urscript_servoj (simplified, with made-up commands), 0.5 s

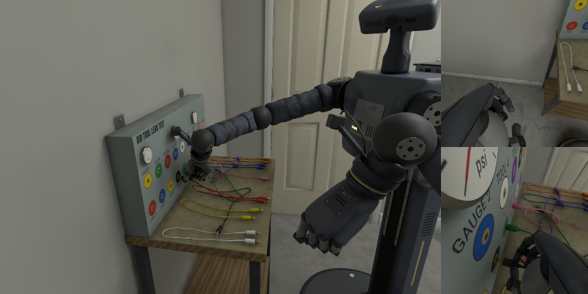R joints 76 6 -76 51 42 -106 170, 691 -140 916, 51 -2 -86, -47 -84 -26, 1, tips 17 35 106, 19 57 107, 7 45 62, -10 43 56, -22 42 51. L joints 27 69 -3 113 82 -95 46, 452 362 1039, -22 -39 -89, -94 -17 31, 11, tips 17 -28 106, 18 -65 108, 7 -43 75, -10 -40 66, -22 -39 60. Torso joints 683. Base. Camera 683 734 1369, -13 -93 -35, -99 15 -5
right: servoj([1.3231, 0.1009, -1.3210, 0.8896, 0.7299, -1.8560, 2.9709])
right: rq_move(254)
right: set_thumb([0.017, 0.035, 0.106])
right: set_index([0.019, 0.057, 0.107])
right: set_middle([0.007, 0.045, 0.062])
right: set_ring([-0.010, 0.043, 0.056])
right: set_little([-0.022, 0.042, 0.051])
left: servoj([0.4785, 1.2005, -0.0477, 1.9682, 1.4317, -1.6553, 0.8082])
left: rq_move(226)
left: set_thumb([0.017, -0.028, 0.106])
left: set_index([0.018, -0.065, 0.108])
left: set_middle([0.007, -0.043, 0.075])
left: set_ring([-0.010, -0.040, 0.066])
left: set_little([-0.022, -0.039, 0.060])
set_torso([0.683])
set_base([0.000, 0.000, 0.0000])

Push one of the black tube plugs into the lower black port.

right: servoj([1.3273, 0.0894, -1.3213, 0.8535, 0.7264, -1.8383, 2.9536])
right: rq_move(255)
right: set_thumb([0.021, 0.059, 0.089])
right: set_index([0.023, 0.035, 0.091])
right: set_ring([-0.010, 0.042, 0.056])
right: set_little([-0.021, 0.042, 0.051])
left: servoj([0.4833, 1.1980, -0.0528, 1.9655, 1.4296, -1.6565, 0.8076])
left: set_thumb([0.017, -0.028, 0.107])
left: set_index([0.017, -0.066, 0.107])
left: set_ring([-0.010, -0.040, 0.067])
left: set_little([-0.021, -0.039, 0.059])
set_base([0.000, 0.000, 0.0001])
